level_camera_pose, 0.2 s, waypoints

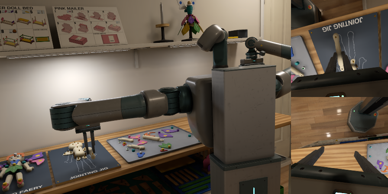R 647 245 1493, 0 100 0, -98 0 -19, 128. L -338 499 1235, 0 100 0, -93 0 -36, 21. Base. Camera 1356, -1 18 98, 100 8 0
R662561623500600500402500481128 L416625559500600500407500464021 B500500500

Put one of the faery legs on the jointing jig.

L409625556500600500406500465020
